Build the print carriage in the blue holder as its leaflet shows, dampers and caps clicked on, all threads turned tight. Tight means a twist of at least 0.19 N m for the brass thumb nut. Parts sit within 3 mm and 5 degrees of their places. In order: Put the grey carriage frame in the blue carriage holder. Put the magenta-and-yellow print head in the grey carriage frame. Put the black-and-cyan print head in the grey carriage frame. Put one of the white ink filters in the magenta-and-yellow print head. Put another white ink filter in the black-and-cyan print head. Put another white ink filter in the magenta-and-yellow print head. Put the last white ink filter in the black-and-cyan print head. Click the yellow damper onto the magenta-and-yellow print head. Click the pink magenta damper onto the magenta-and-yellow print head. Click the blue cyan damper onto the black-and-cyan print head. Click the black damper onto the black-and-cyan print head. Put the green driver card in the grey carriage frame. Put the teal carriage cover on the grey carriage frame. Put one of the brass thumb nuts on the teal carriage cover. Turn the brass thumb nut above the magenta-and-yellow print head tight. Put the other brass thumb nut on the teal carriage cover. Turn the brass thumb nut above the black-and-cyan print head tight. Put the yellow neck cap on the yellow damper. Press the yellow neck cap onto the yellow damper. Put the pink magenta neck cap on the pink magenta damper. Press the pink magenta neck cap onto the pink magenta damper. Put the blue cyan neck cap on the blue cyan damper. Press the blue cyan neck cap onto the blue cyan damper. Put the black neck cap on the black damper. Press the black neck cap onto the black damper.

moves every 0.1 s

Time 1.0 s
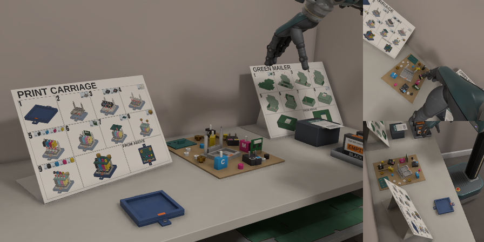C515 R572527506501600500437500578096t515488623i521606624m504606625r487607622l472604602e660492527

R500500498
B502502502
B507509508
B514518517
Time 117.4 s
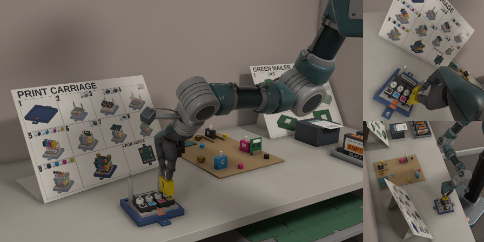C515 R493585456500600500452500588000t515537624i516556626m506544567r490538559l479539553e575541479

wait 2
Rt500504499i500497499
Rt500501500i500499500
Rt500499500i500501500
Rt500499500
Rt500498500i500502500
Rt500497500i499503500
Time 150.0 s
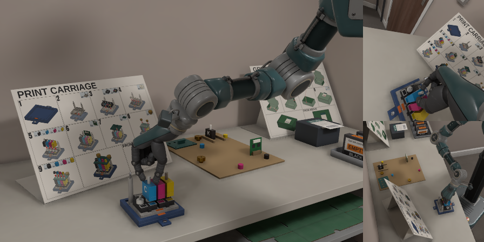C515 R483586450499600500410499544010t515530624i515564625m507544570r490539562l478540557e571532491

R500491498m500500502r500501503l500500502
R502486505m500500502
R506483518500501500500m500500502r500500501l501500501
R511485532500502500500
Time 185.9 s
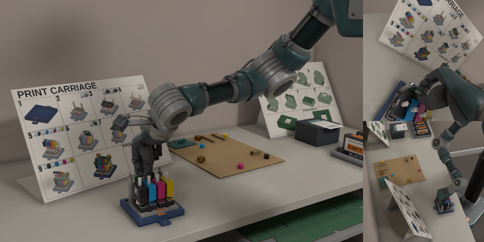C515 R480590461502600503451498587003t515537624i524555625m507555625r490538559l479540553e559531486

R501506502496500500500
R500506500497500499500
R500505499e498498502
R500504499
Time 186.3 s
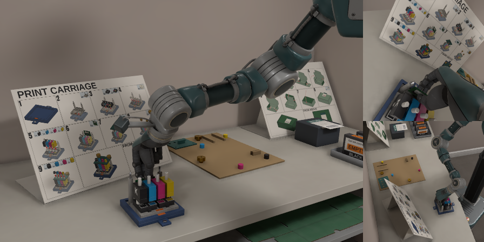C515 R480592461502600499451502587003t515537624i524555625m507555625r490538559l479540553e559531487

hold
hold
R501501499500500500500t499500500i500502500m500502500
Rt499500500m501502500
Rt500501500m501502500
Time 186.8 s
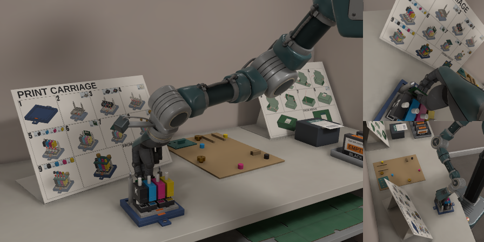C515 R480592461502600498451502587005t515536624i524556625m507556625r490538559l479540553e559531487

Rt500501500i500502500m501502500
Rm500502500
Ri500502500m500502500
Ri500502500m500502500
Rm500502500
Ri501502500m500502500
Rm500502500
Ri501502500m500502500
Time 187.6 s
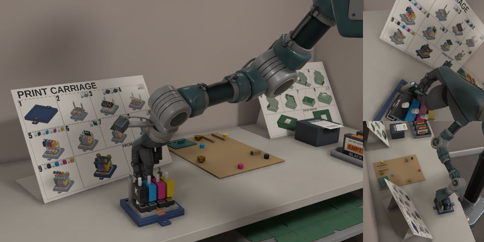C515 R480592461502600498451503587010t515536625i525561625m508561625r490538559l479540553e559531487

Ri500502500
hold
R501496499
R501489499
R501480500
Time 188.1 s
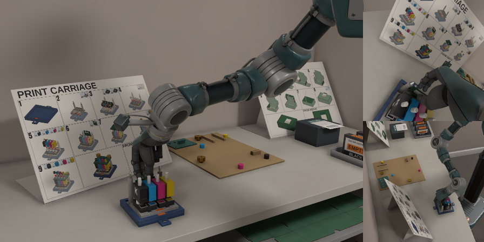C515 R480590461502600498451502587011t515536625i524562625m508562625r490538559l479540553e559530488

R502474503
R508476515500499500500i499500500m499500500
R514481529
R519490542500499500500e526485532
